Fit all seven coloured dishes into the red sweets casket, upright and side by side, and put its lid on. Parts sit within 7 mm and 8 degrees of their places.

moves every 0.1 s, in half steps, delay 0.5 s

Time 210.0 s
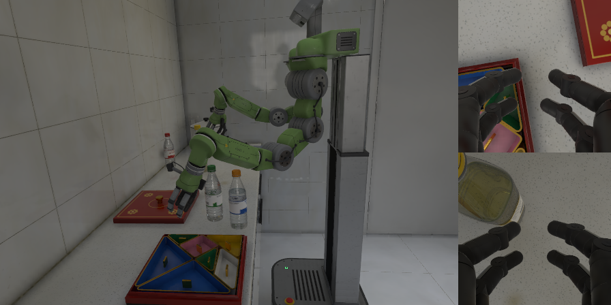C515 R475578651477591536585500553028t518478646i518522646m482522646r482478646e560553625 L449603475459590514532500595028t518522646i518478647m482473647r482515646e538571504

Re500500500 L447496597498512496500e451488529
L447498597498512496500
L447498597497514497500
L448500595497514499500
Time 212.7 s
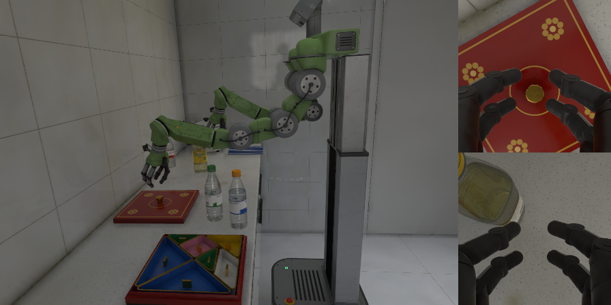C515 R475579651477591536585500553028t518478646i518522646m482522646r482478646e560553625 L413602542472594520560500580028t518522646i518478647m482471647r482523646e507555527

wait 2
L504520498
L504544500
L504554500
L503550501500500500500
L502550499
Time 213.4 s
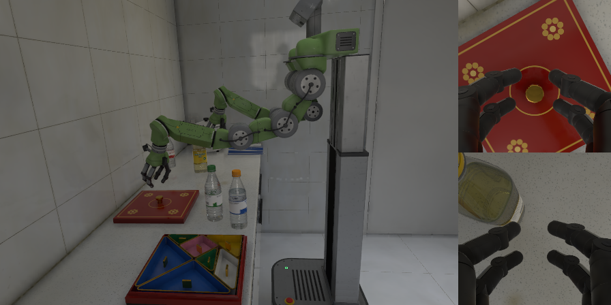C515 R475579651477591536585500553028t518478646i518522646m482522646r482478646e560553625 L413602542472594520560500580028t518522646i518478647m482471647r482530646e507555527

L502546499
L504534498
L503520501
L503510501500500500500
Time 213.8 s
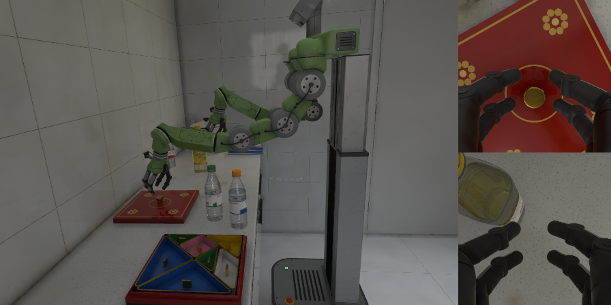C515 R475579651477591536585500553028t518478646i518522646m482522646r482478646e560553625 L413611542473594520560500580028t518522646i518478647m482471647r482530646e508558527

hold
hold
hold
Lm500509502r500491502
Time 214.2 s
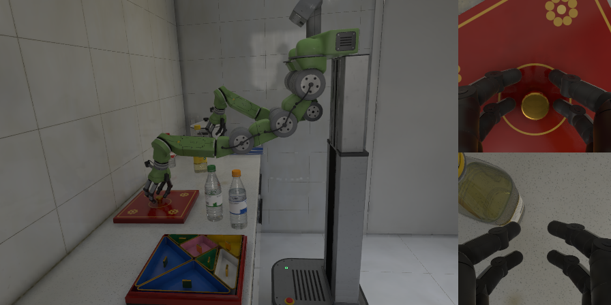C515 R475579651477591536585500553028t518478646i518522646m482522646r482478646e560553625 L413620541473594520560500580028t518522646i518478647m482471647r482530646e508560527

Lm500518495r500482495
Lm500518495r500482495
Lm500517494r500483494
Lm500517493r500483493
Lm500517493r500483493
hold
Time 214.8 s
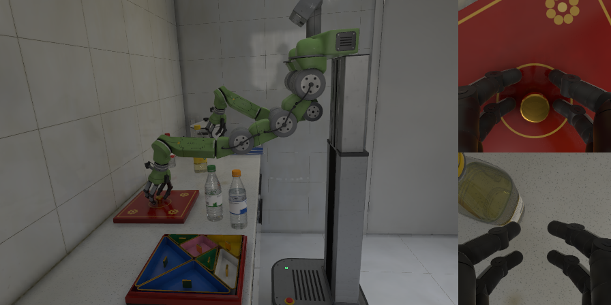C515 R475579651477591536585500553028t518478646i518522646m482522646r482478646e560553625 L413621542473594521560500580028t518522646i518478647m482472647r482528647e508560527

hold
hold
hold
hold
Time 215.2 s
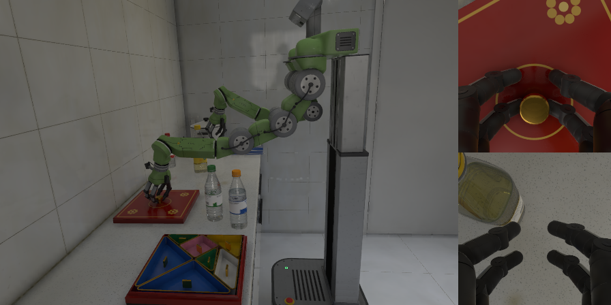C515 R475579651477591536585500553028t518478646i518522646m482522646r482478646e560553625 L413622542473594521560500580028t518522646i518478647m482484645r482517644e508560527

L504494500
hold
L503494501
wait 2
L504468500
L503440497
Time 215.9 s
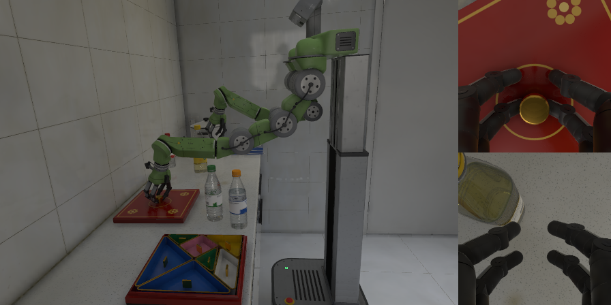C515 R475579651477591536585500553028t518478646i518522646m482522646r482478646e560553625 L413621542473594521560500580028t518522646i518478647m482484645r482517644e508560527

L502418484
L503414464500498500500
L502436432
Re496500502 L500472405e486488456
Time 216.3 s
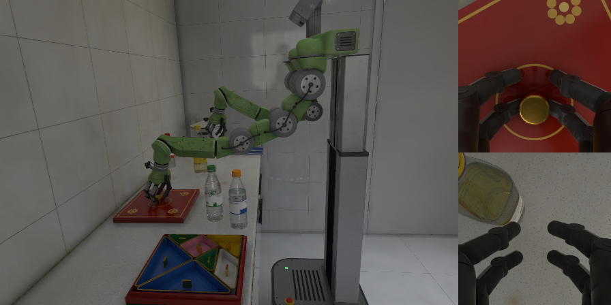C515 R475579651477591536585500553028t518478646i518522646m482522646r482478646e560553625 L413621542473594521560500580028t518522646i518478647m482484645r482517644e508560527

L498492390
L498494389
L501494392
L502492393
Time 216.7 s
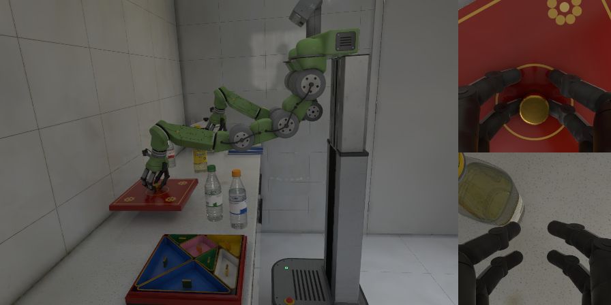C515 R475579651477591536585500553028t518478646i518522646m482522646r482478646e560553625 L413605536472594520559500580028t518522646i518478647m482484645r482517644e508557525

L504494394
L506492394
L514494393498498501500
L524492395
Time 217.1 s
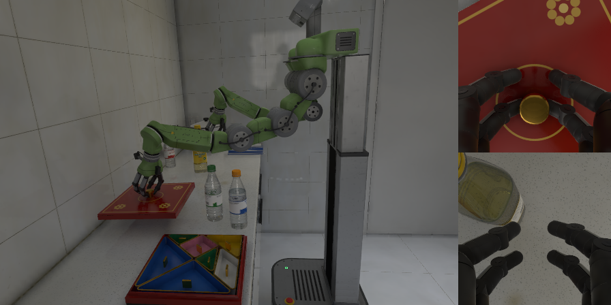C515 R475579651477591536585500553028t518478646i518522646m482522646r482478646e560553625 L412603513473594521560500580028t518522646i518478647m482484645r482517644e505554515

L538492402
L550490406498498501500
L566492414
L577494423498498501500
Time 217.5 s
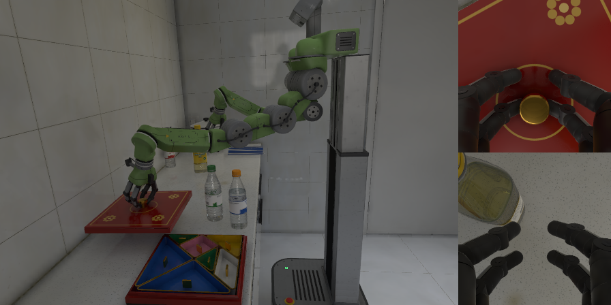C515 R475579651477591536585500553028t518478646i518522646m482522646r482478646e560553625 L412603490473594521560500580028t518522646i518478647m482484645r482517644e503548503

L581496430e546534475
L587496434e547532477
L589496438e547526477
L590496439
